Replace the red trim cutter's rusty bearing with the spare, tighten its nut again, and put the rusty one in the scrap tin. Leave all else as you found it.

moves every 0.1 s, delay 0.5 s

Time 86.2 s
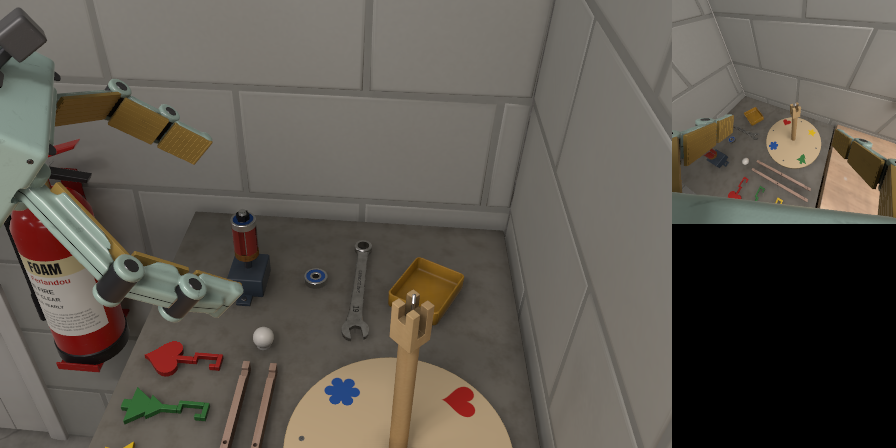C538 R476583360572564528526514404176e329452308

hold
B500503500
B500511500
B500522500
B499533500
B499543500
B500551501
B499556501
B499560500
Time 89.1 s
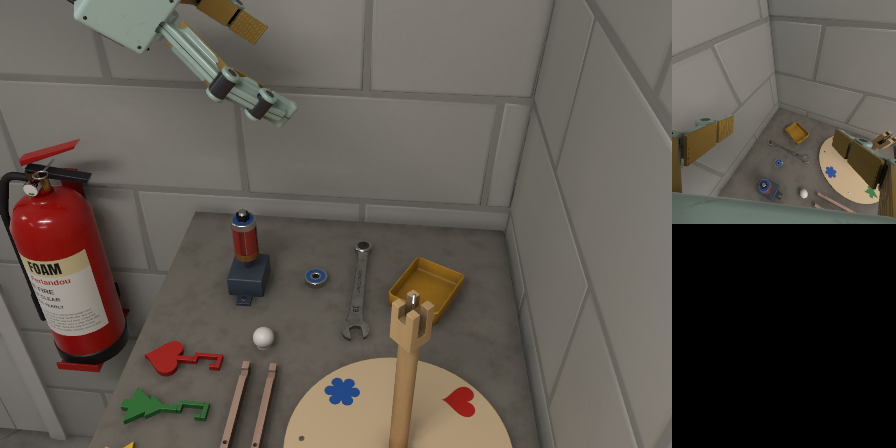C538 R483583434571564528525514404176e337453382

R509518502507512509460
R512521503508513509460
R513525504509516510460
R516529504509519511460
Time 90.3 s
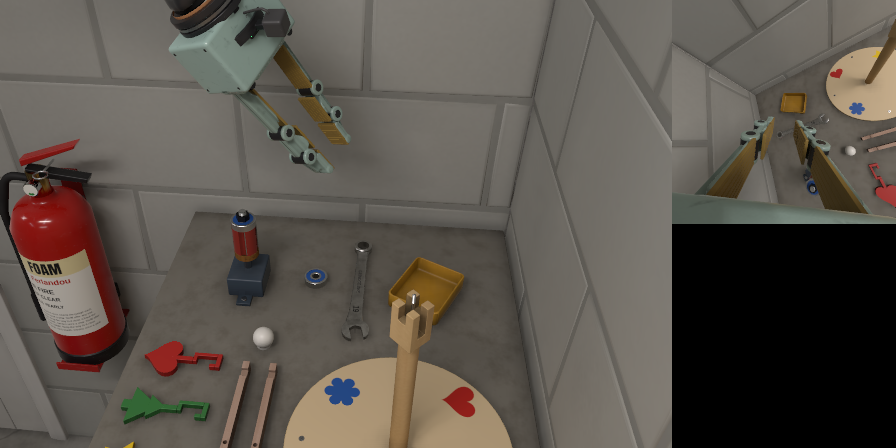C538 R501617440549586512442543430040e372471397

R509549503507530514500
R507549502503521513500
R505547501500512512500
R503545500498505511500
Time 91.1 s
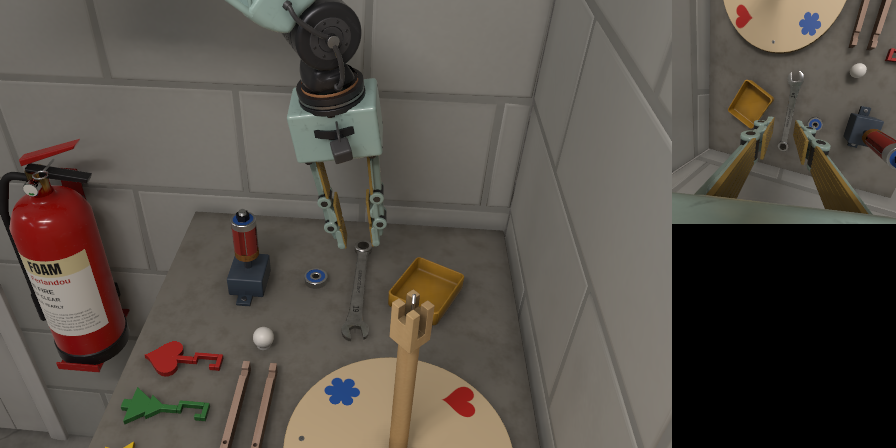C538 R511658443512599504401511510040e410506408

R500500499500500499500
hold
hold
R503501497500499500500
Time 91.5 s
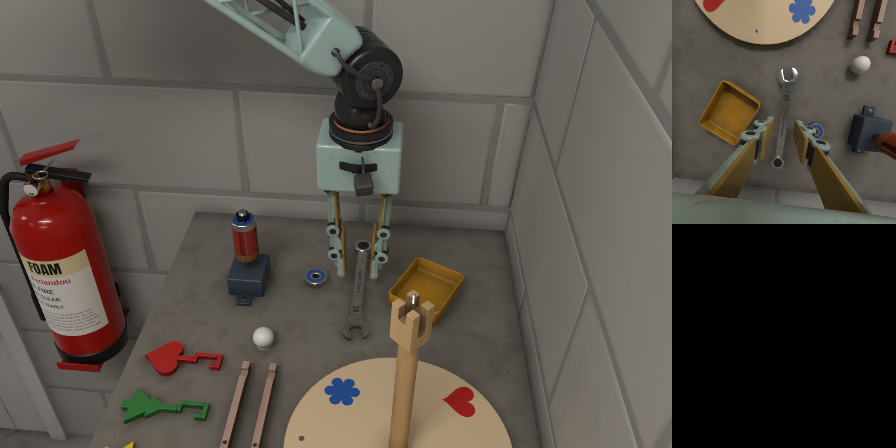C538 R511671444499600500401499511040e419520411

R506503494
R505507495
R502509498
R500507500
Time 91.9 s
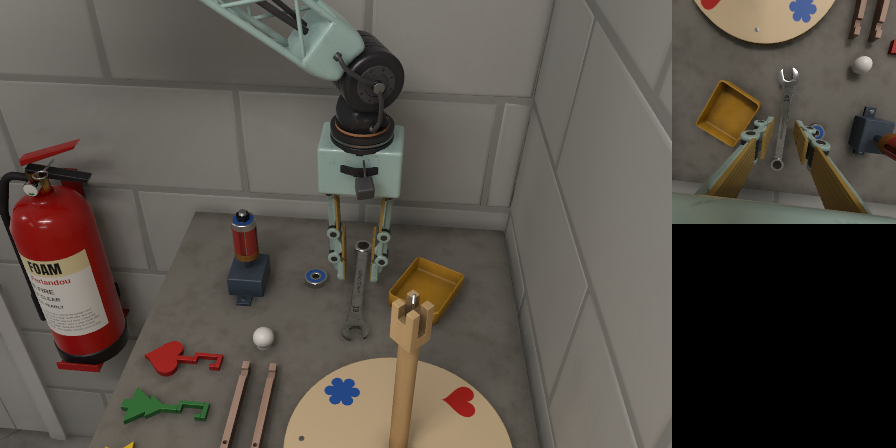C538 R511671443500600500401500511040e419519411

hold
hold
hold
hold
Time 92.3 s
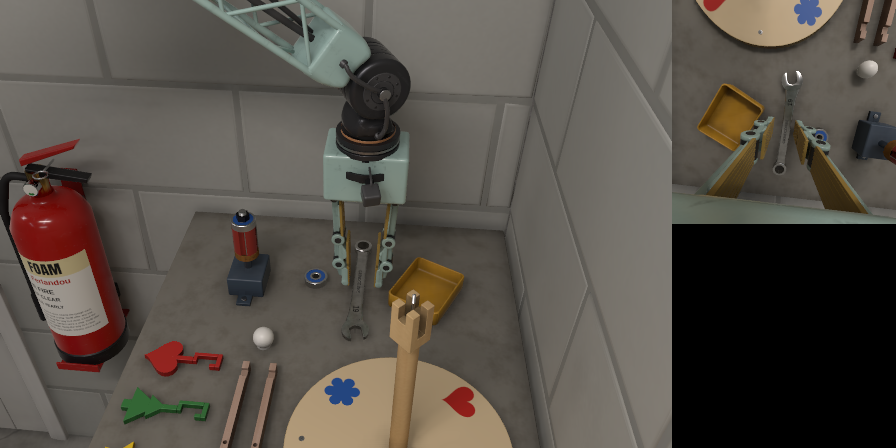C538 R513674441500600500400500510040e421522410

R500502500
R500504500
R500506500
R500506500
R500505500
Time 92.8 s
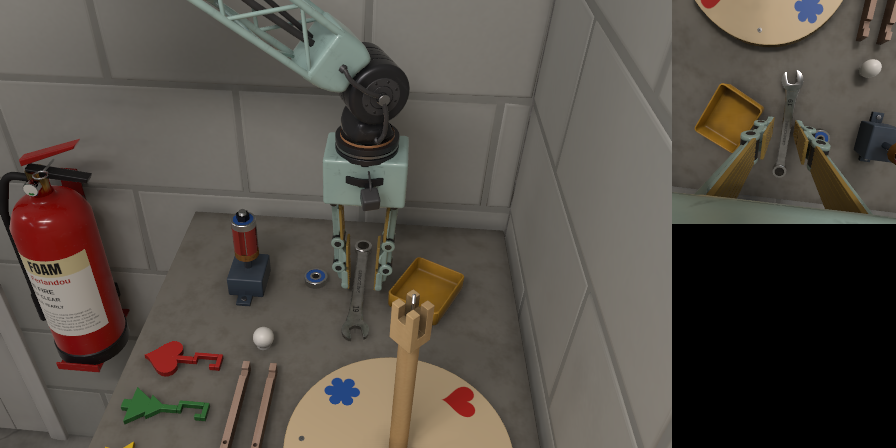C538 R513674441500600500400500510040e421522411

R500505500
R500505500
R500506500
R500506500
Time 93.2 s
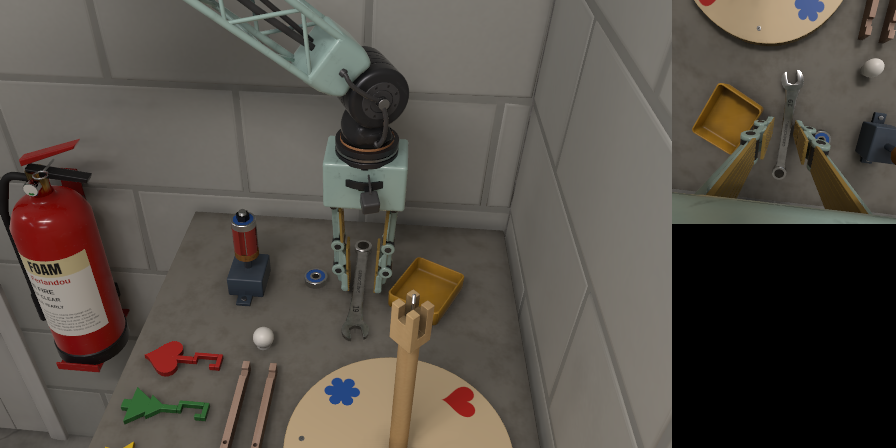C538 R513676441500600500400500510040e422523411

R500505500
R500505500
R500500500
hold
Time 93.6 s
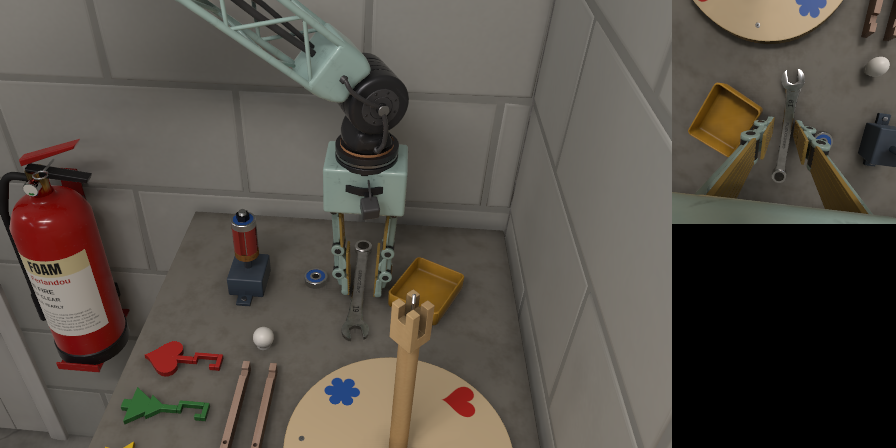C538 R513678441500600500400500510040e422524411

hold
hold
hold
hold
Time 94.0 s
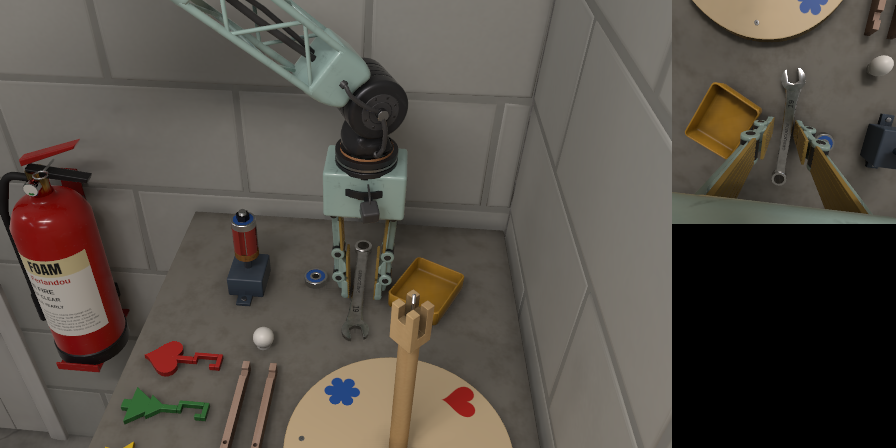C538 R513680441500600500400500510040e423525411

R500500500500500500460
hold
hold
hold
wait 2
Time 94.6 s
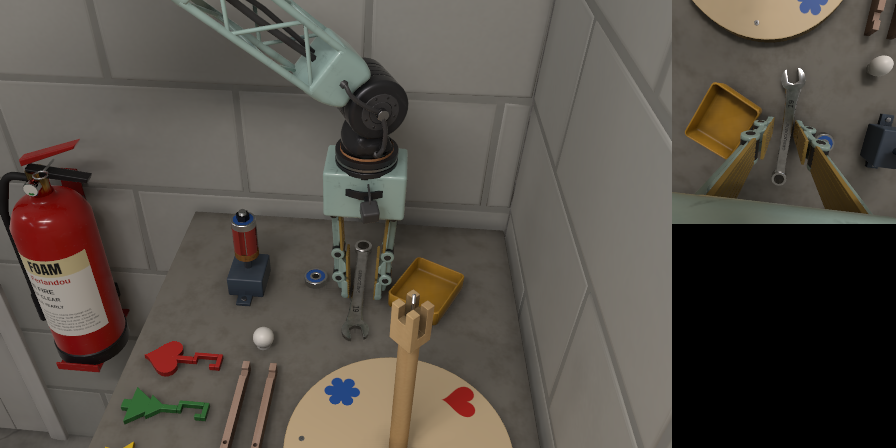C538 R513680441500600500400500510040e423525411

hold
hold
R500489500
R499476500500502500500
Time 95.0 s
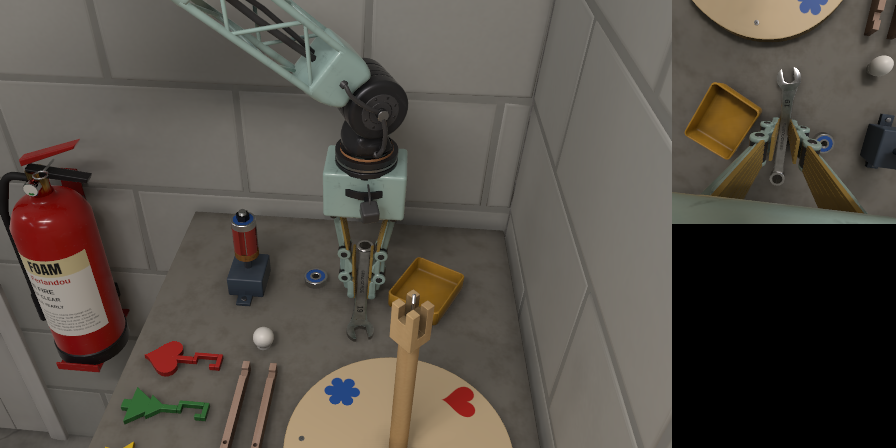C538 R513680441500600500400500510019e423525411

R496463499500510500500
R495459499500519500500
R493461499500526501500
R491467499500530501500
R491475498500531502500
R490478498500530502500
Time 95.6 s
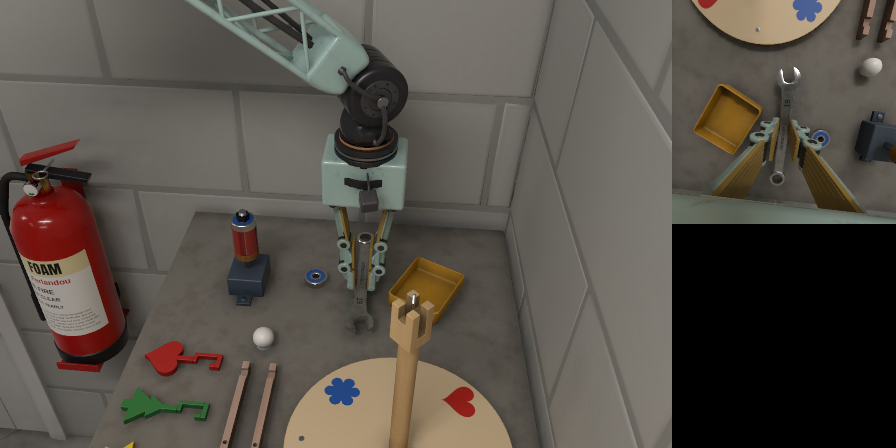C538 R512671441501600500401501516019e420519410

R491482498500530501500
R491483499500530501500
R491483499500531501500
R491485498500531501500
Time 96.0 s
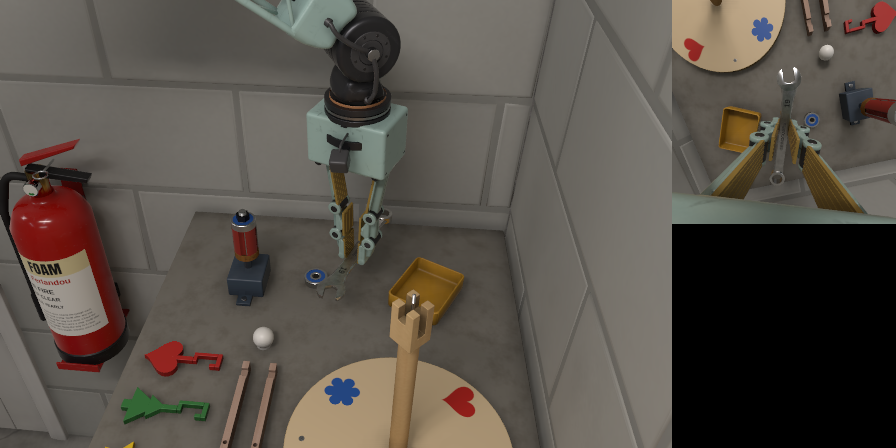C538 R509656441501600500418500557019e413510408

R491484498500530501500
R491485498500530501500
R491486498499531502500
R491487499499531501500
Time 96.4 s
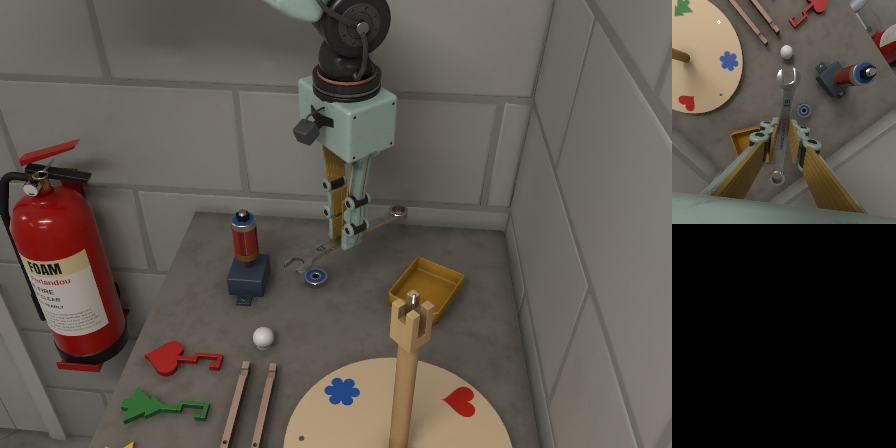C538 R505650440500600501447500585019e410505407

R492494499500528501500
R493500499500524501500
R496508499500516501500
R497513499500508501500
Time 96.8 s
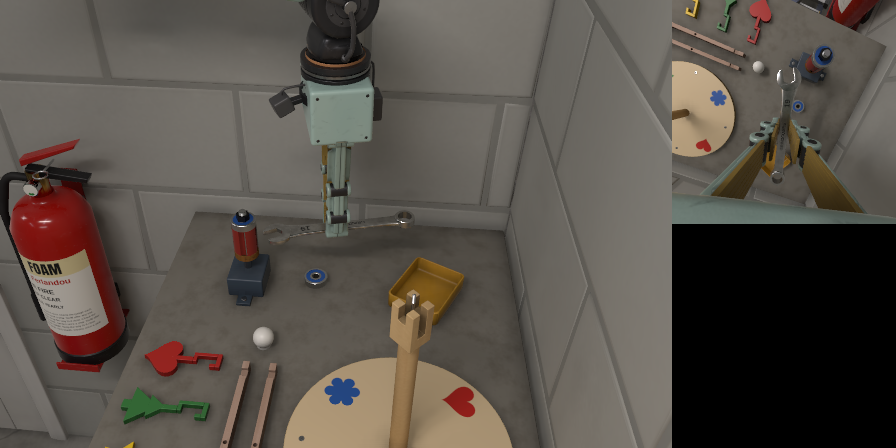C538 R501642439499600501497499600019e405499405

R499510499
hold
hold
hold
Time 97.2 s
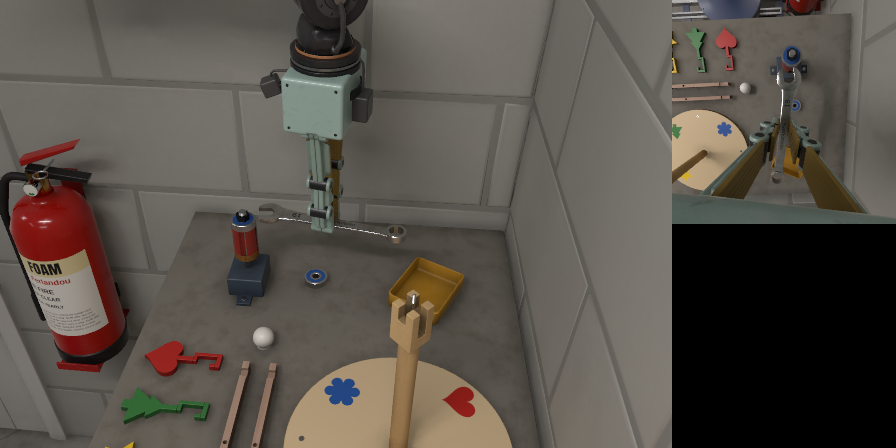C538 R498642439499600501533500595019e403497405

R497500501500501500500
R493500502
R491499502499501499500
R491499501499502500500
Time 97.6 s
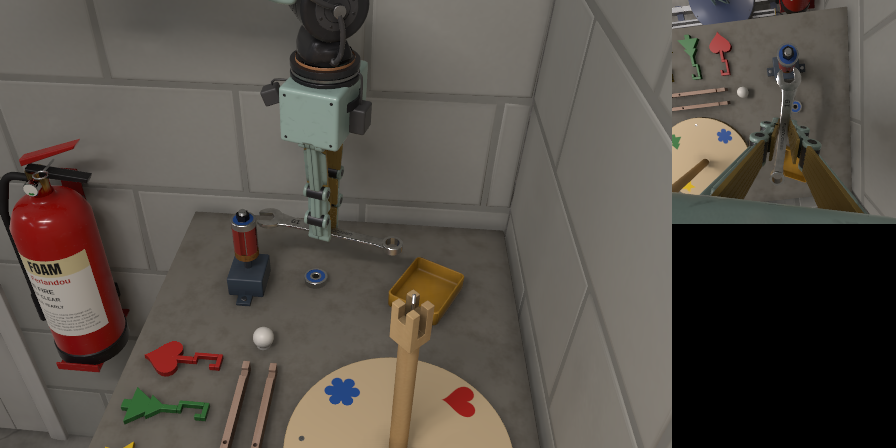C538 R498645438498600501535500594019e404498405

R491499501
R492500501
R492499501
R492500500
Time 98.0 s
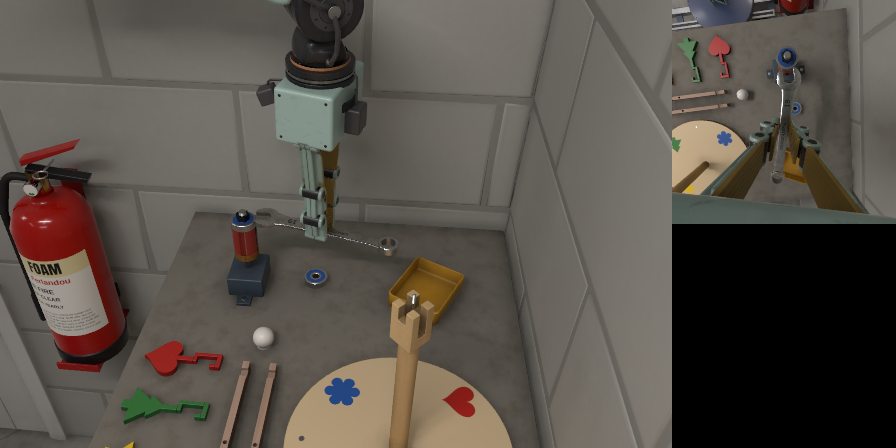C538 R495645439499600500536500593019e402496406

R492500501
R493499501
R492499501
R492499501
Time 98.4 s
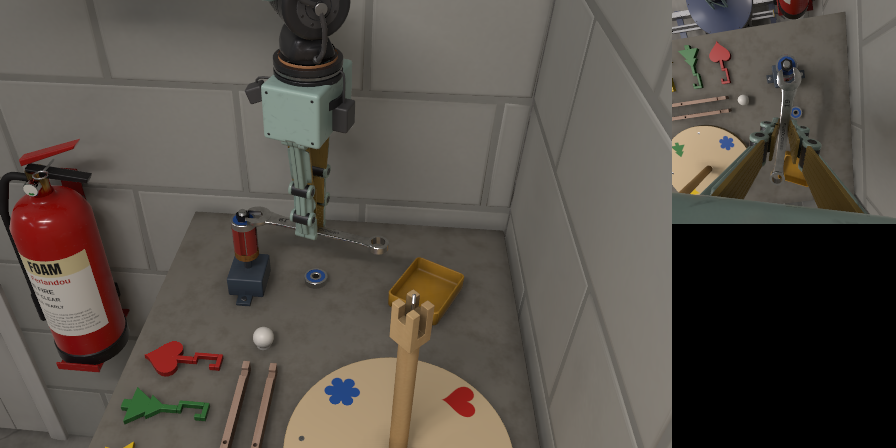C538 R492645439499600500537500593019e400495406

hold
hold
hold
R500500504501495501500
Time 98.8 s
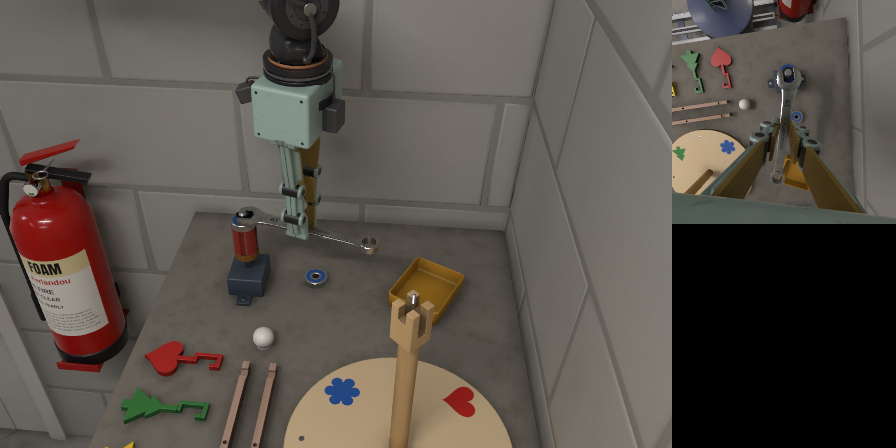C538 R488645440499600500537500593019e398493406

R501500508501490500500
R501499511500487500500
R501499513501485500500
R501499513501486500500
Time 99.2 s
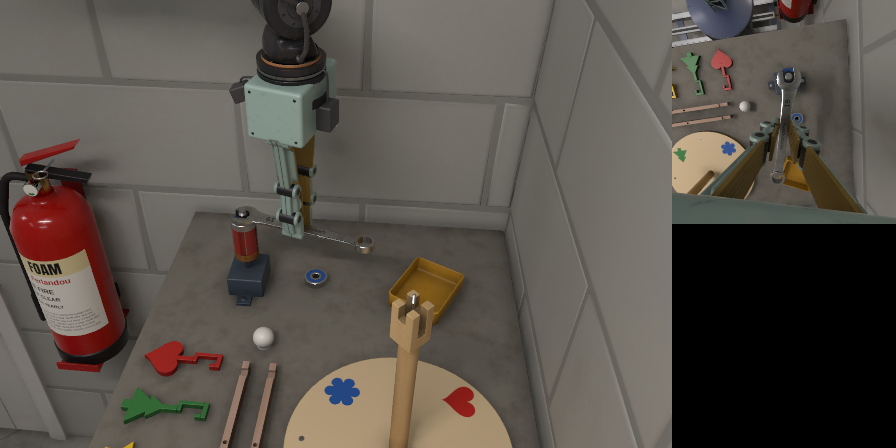C538 R487645440499600500537501593019e398492406

R500500513501486500500
R499500513502486500500
R499500513502486500500
R498500513502487500500
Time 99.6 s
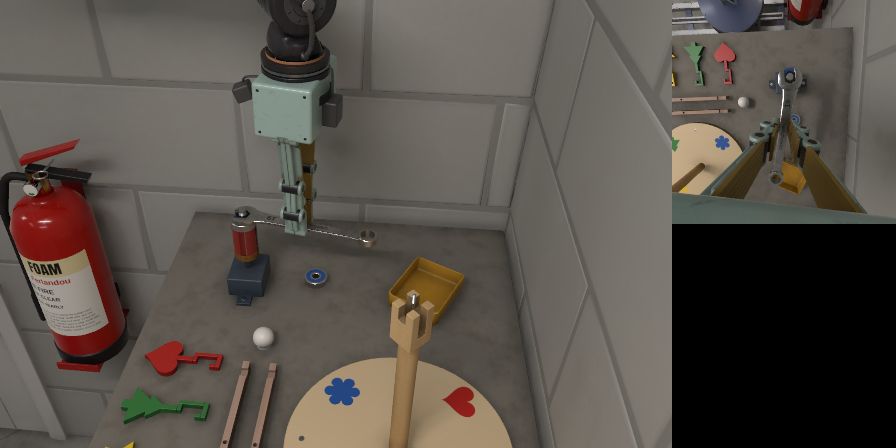C538 R488645443498600499522501598020e399494408

R498500512501487501500
R497500512501488501500
R496500511502488501500
R496500510502489501500
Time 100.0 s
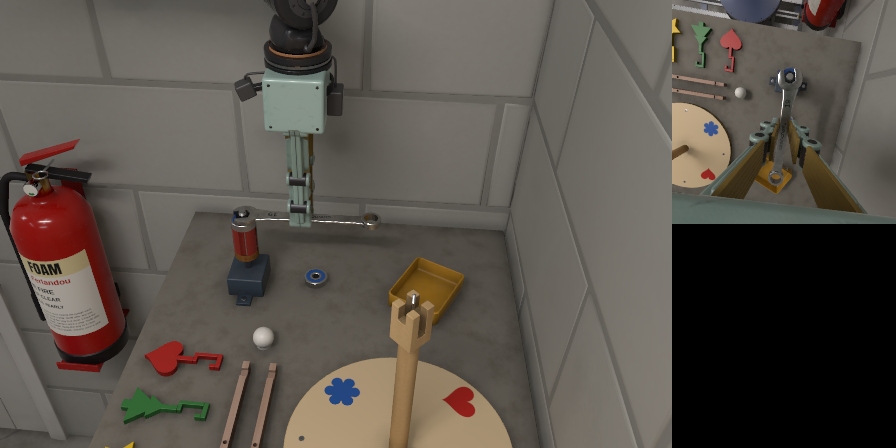C538 R489645447499600499505501600019e399495411

R496500508501492501500
R497500505501496501500
hold
hold
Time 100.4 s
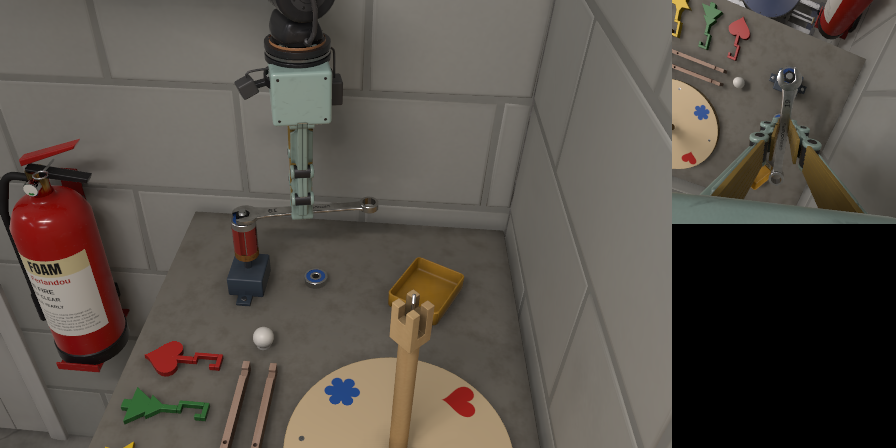C538 R488645453499600499482501598019e398496414

hold
R507499505
R514497510
R515490510
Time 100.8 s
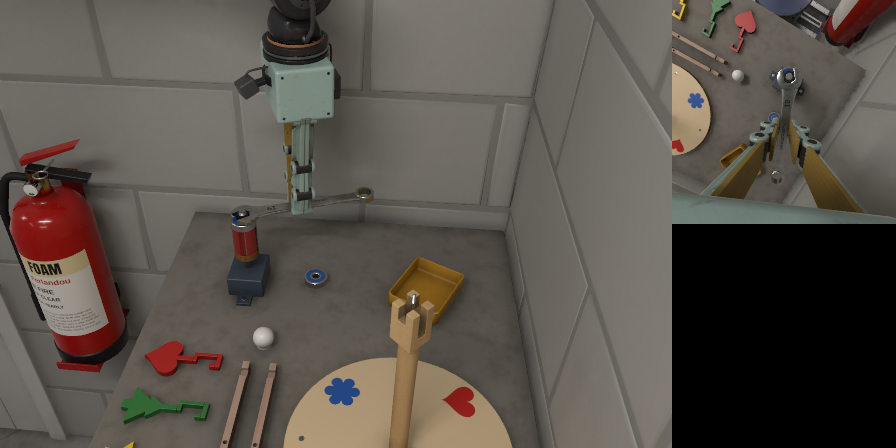C538 R488645455499600499474500596019e398496415

R509482506500500500500
R505475502500498499500
R505476498500494499500
R508489493500486500500
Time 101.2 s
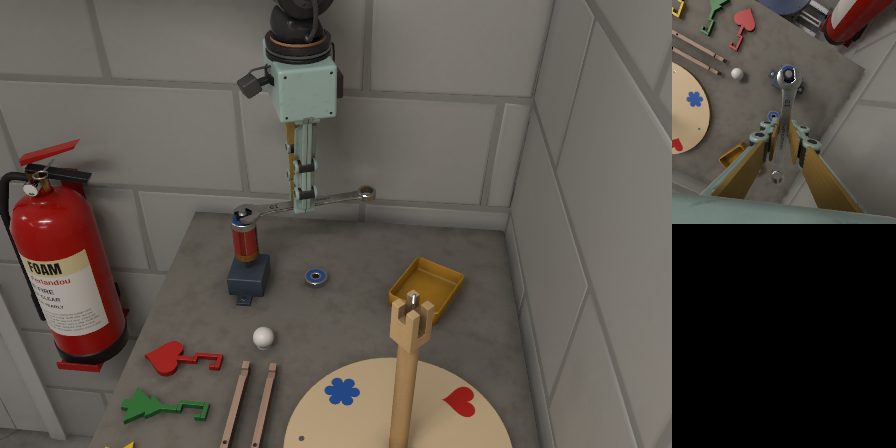C538 R490644456499600500474500596019e399497415

R513505489501478500500
R517522487501473500500
R518529485501469499500
R519533484500468499500
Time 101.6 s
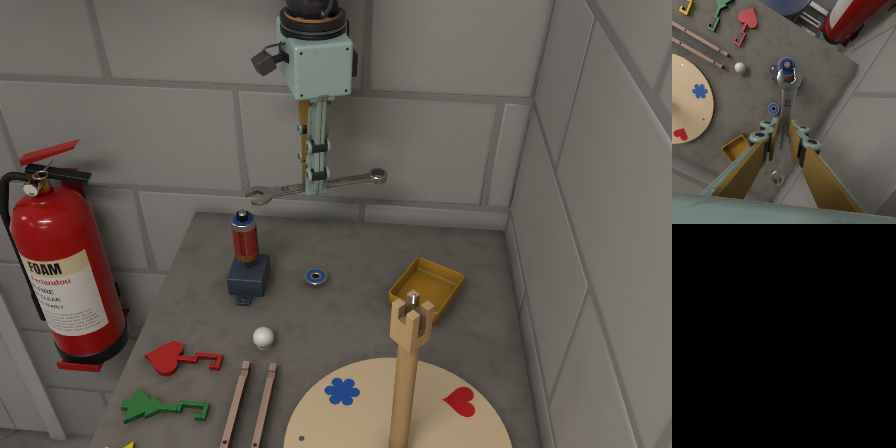C538 R494635458498600499470500595019e399497415

R519533483500468499500
R520534484500467498500
R519535484501468498500
R516537487501472498500
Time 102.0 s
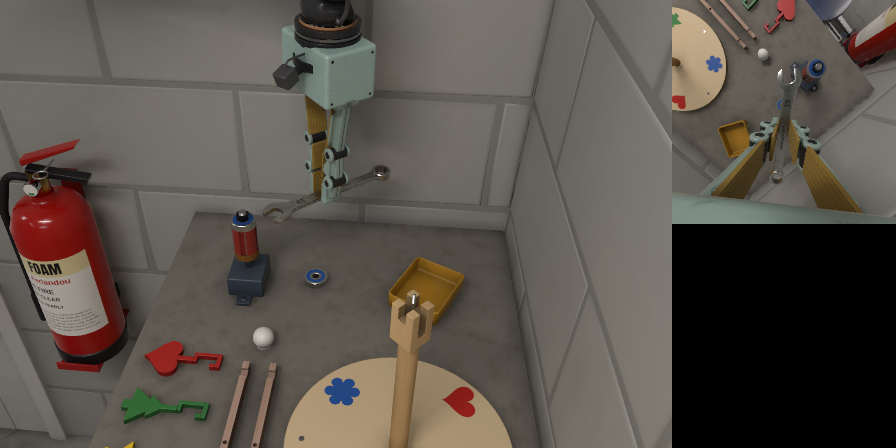C538 R500642452498600500435499576019e405502413

R513539489500478498500
R509538492500485499500
R505535495500491499500
R502529498500496499500
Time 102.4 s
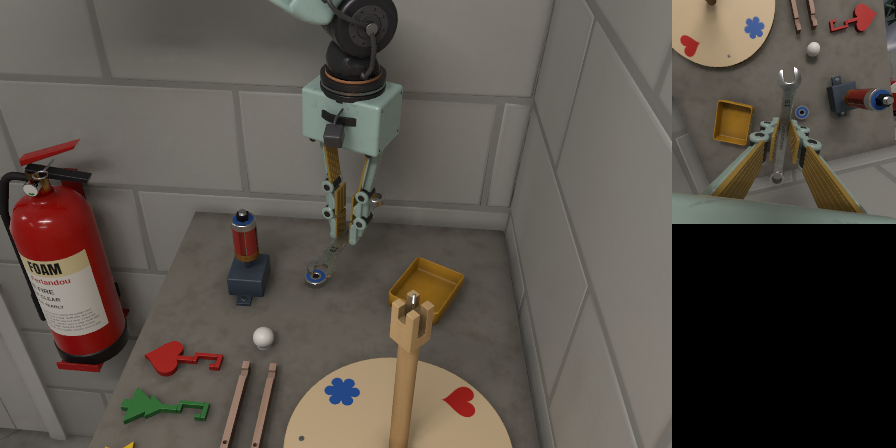C538 R509657445498600500407499536019e414513411

R501520500
R500510500
R499503500500500499516
hold
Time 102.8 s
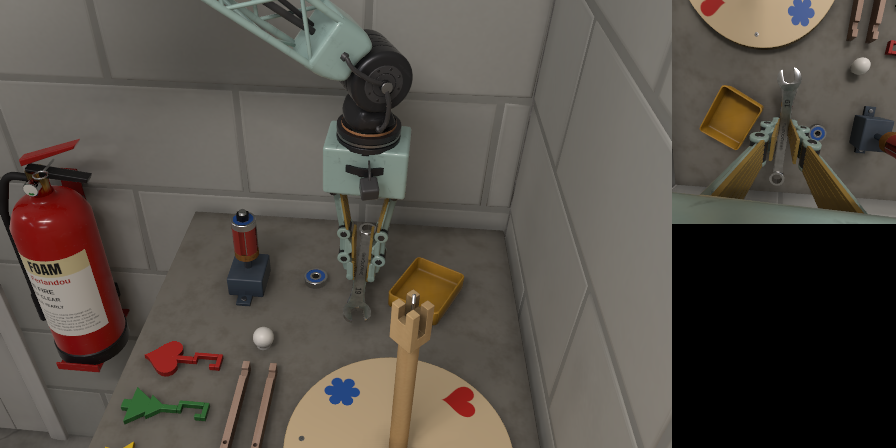C538 R513672442498600500401498512019e420521410

hold
hold
hold
hold
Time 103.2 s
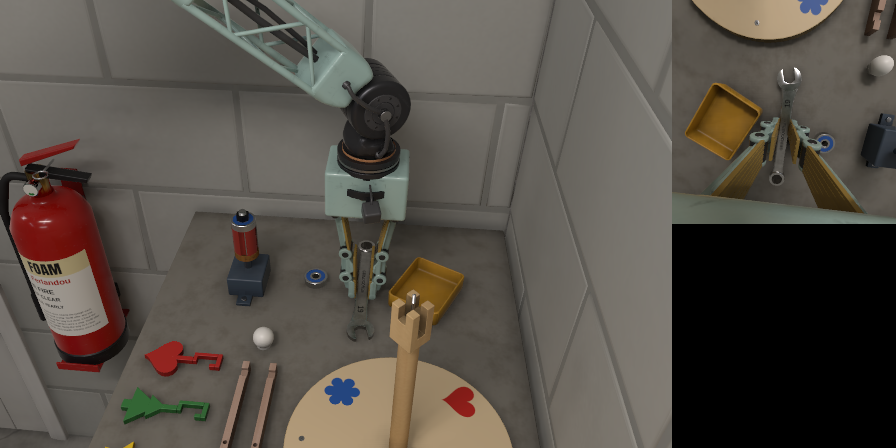C538 R513680441500600500401500510019e423526411

R500488501
R499474501500502500497
R491461501500509500500
R484458502500517500500
R476462503500525500500
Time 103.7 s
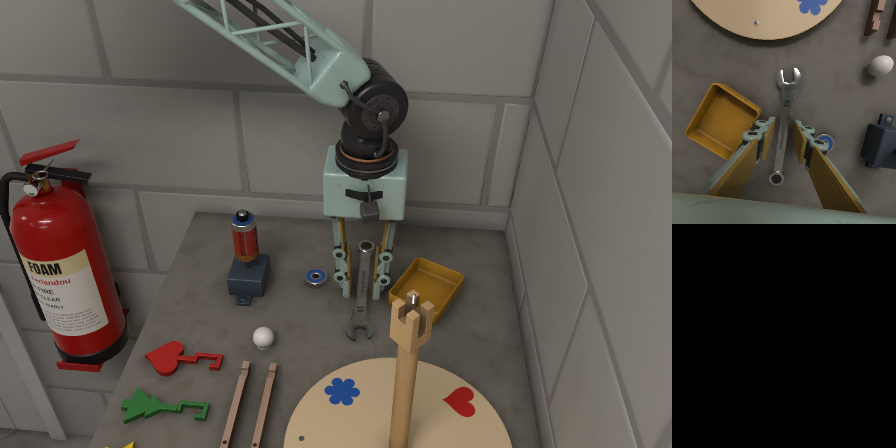C538 R513680441500600500401500510036e423525411

R471471504500531501500
R469479504500534501500
R470480504500534502500
R469480504500533502500
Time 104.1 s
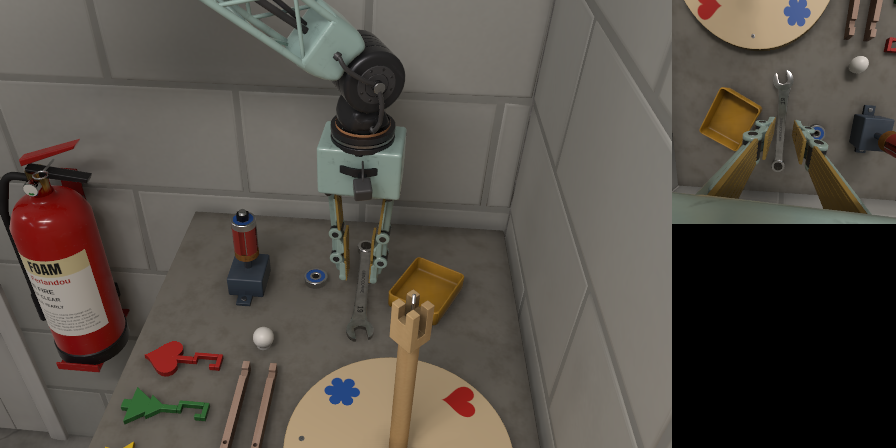C538 R510665442501600500403501523033e416515410

R470481504500533502500
R469481504500533502500
R470481504500533502500
R469481504500533502500
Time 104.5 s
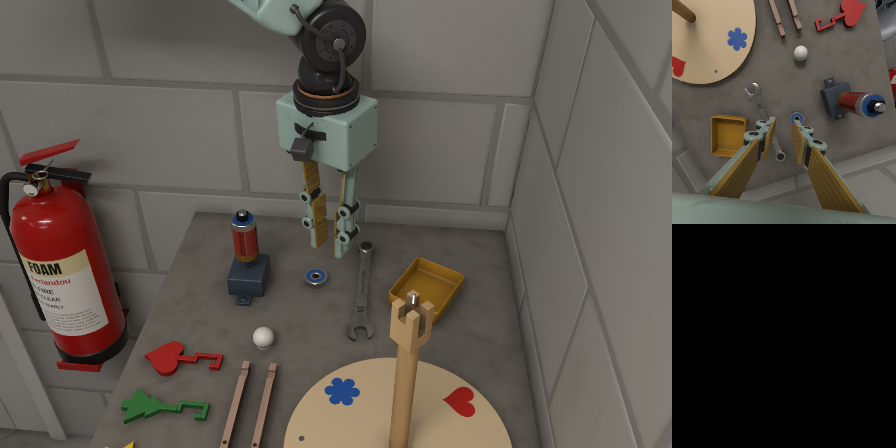C538 R497654444502600500425501567033e405501409

R469480504500533502500
R470482504500533502500
R472484503500532502500
R477491503500531502500
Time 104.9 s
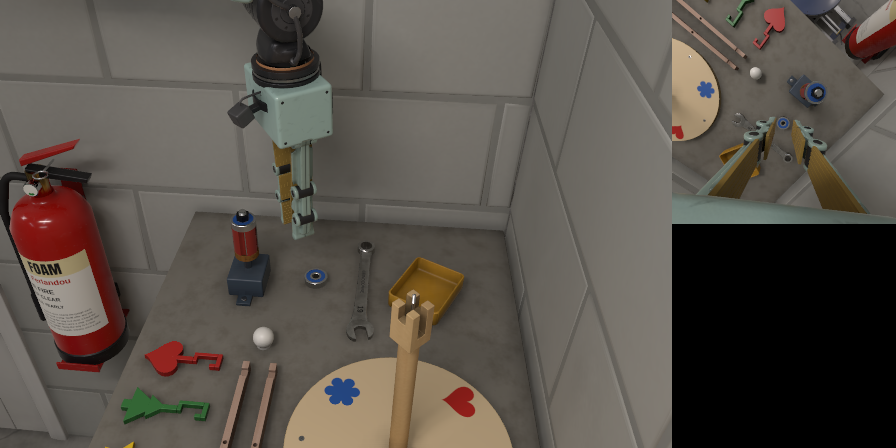C538 R485647445502600500461500592033e397493409

R482499502500529502500
R490507502500521502500
R496508500500514501500
R500506500500507501500
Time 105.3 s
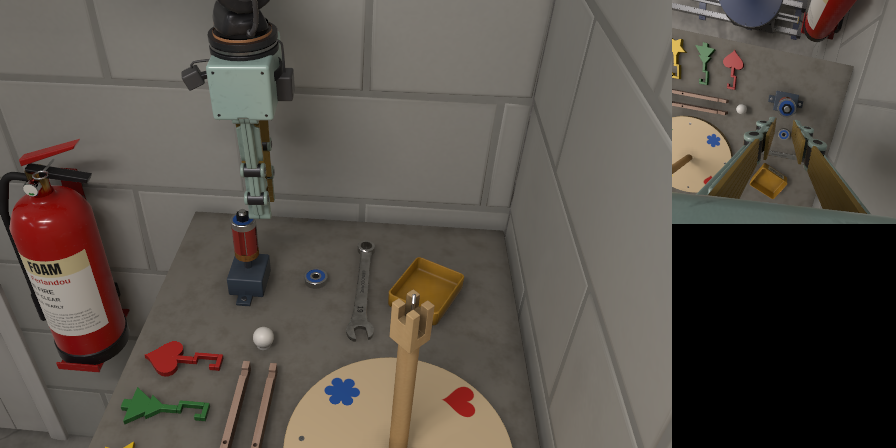C538 R472639447502600500511500599033e386483409

hold
hold
hold
R500505500500499500500
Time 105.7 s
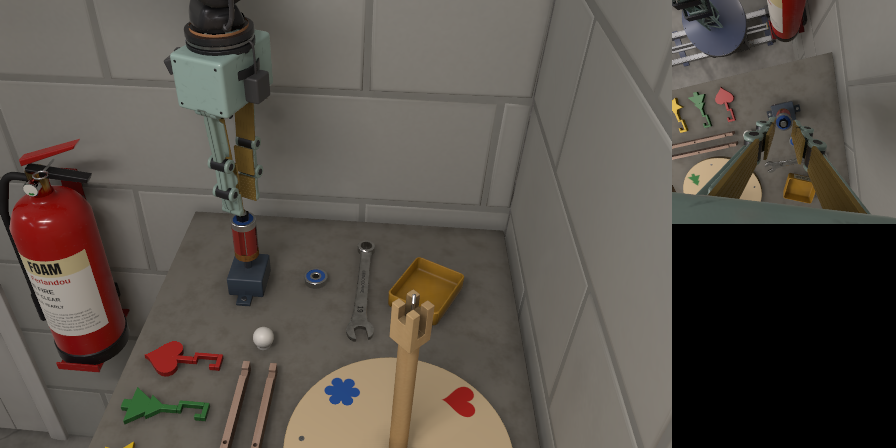C538 R465639448501600500549500587033e381480409

R500511500
R500513500500499500500
R500510499
hold
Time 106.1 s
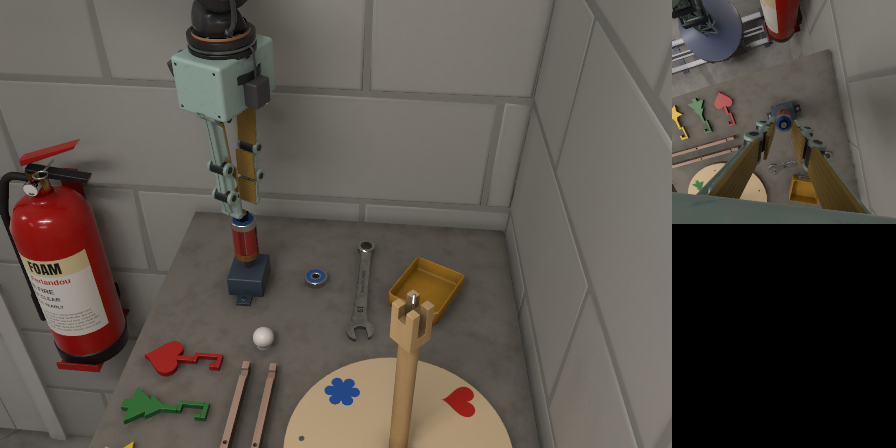C538 R465640448500600500550500587033e382480409

R500501500
hold
hold
R500500500500500500476
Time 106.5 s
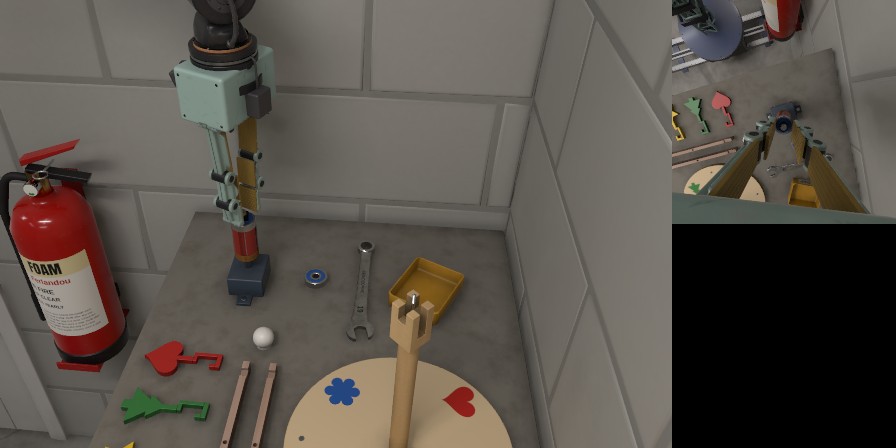C538 R465644448500600500549500587033e384482410

hold
hold
hold
hold
hold
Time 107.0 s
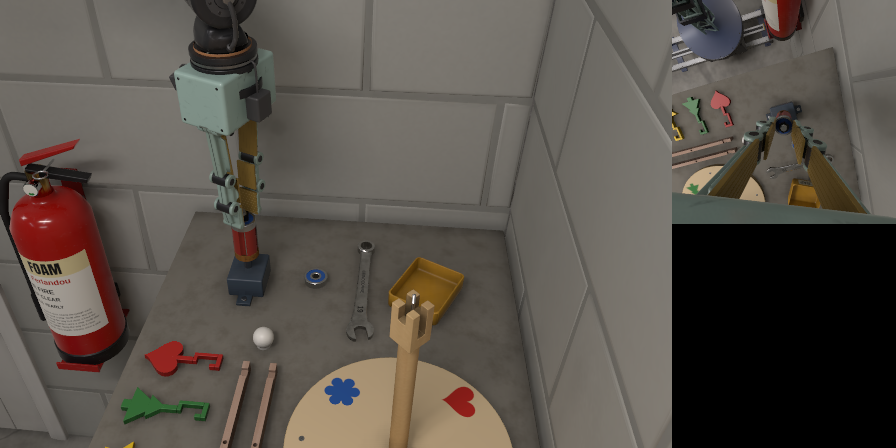C538 R465645448500600500549500587033e384482410

R500500500500497500500
R501500500500483500500
R501500500500468500500
R500500500500461500500
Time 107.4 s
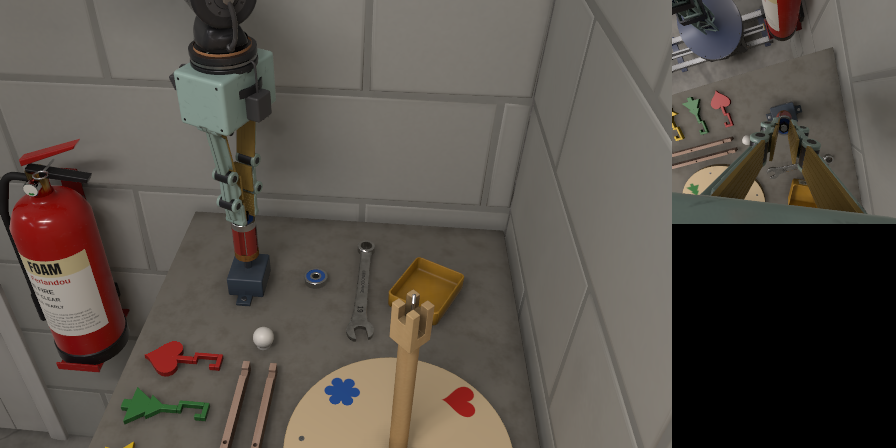C538 R465645447500600500549500587018e384482410

R500500500500460500500
R500500500500460500500
R501500500500460500500
R501500500500460500500
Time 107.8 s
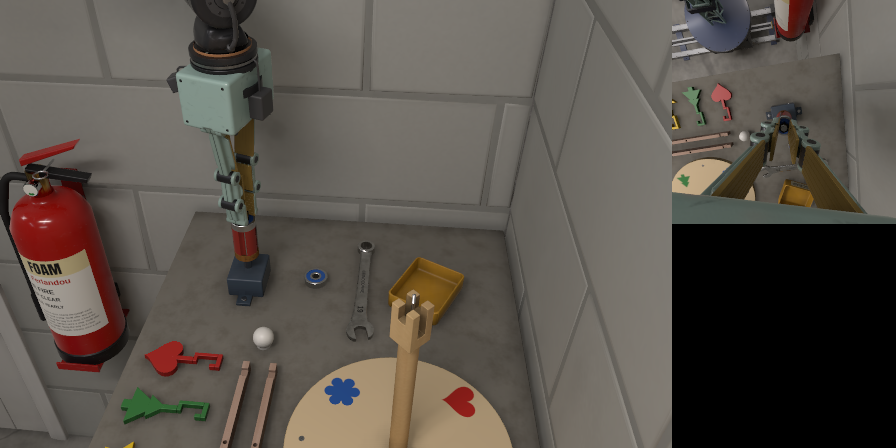C538 R465645447500600500526500597018e384482410

R500500500500461500500
R500500500500461500500
R500500500500460500500
R500500500500460500500
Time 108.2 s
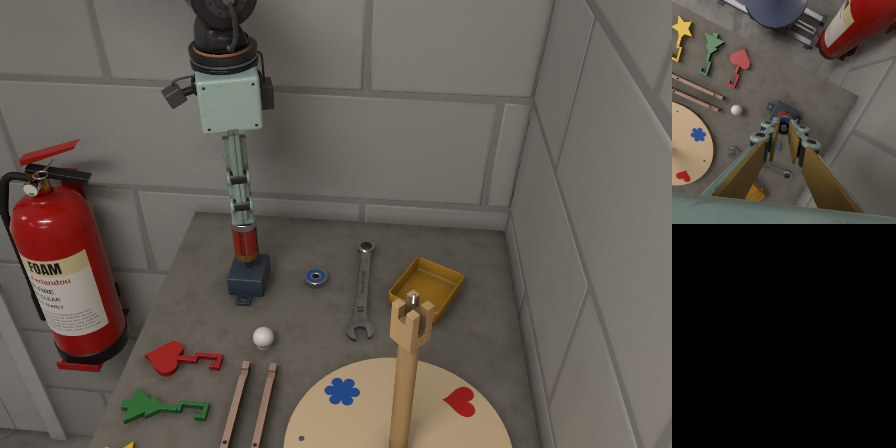C538 R465645447500600500465500594018e384482410

R500500500500460500500
R500500500500460500500
R500500500500460500500
R500500500500460500500
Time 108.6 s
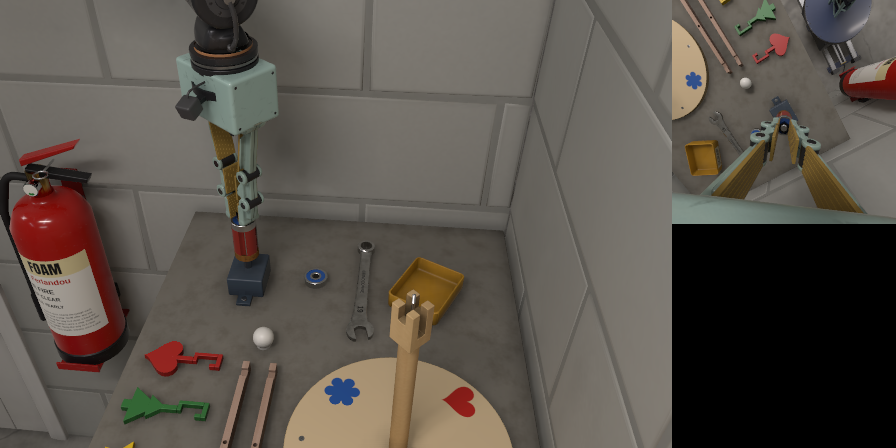C538 R465645447500600500418500557018e385482410

R500500500500461500500
R500500500500461500500
R500500500500460500500
R500500500500460500500
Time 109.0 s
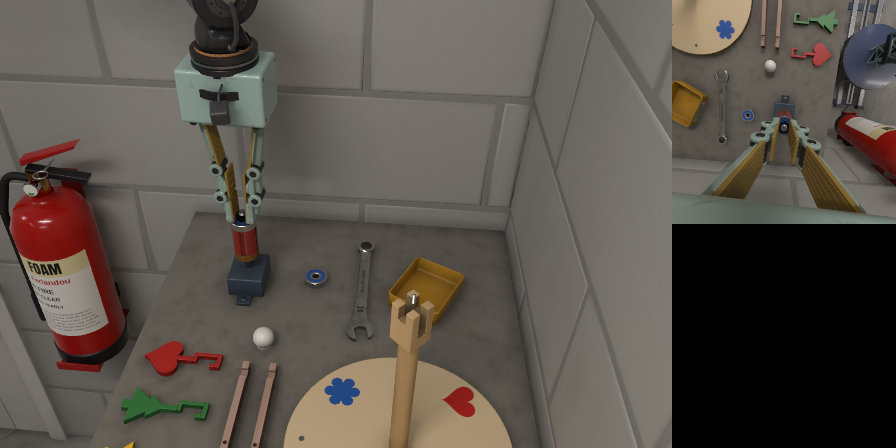C538 R465645447500600500400500500018e385483410

R500500500500460500500
R500500500500460500500
R500500500500460500500
R500500500500461500500
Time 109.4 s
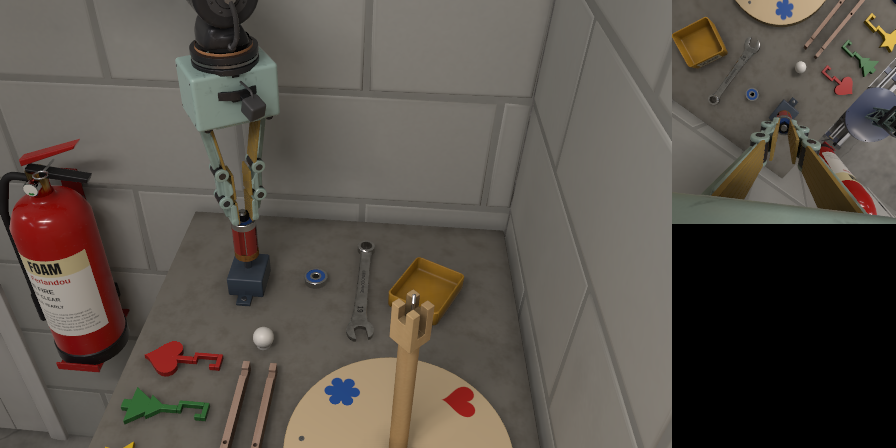C538 R465644447500600500414500449018e385483410

R500500500500461500500
R500500500500472500500
hold
R500500500500498500500
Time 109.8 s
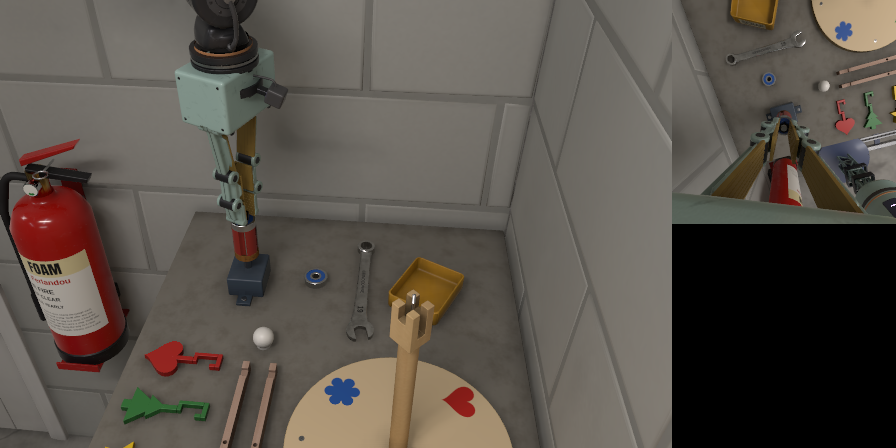C538 R465644447500600500466500406018e384482410

hold
R500500500500500500510
hold
hold
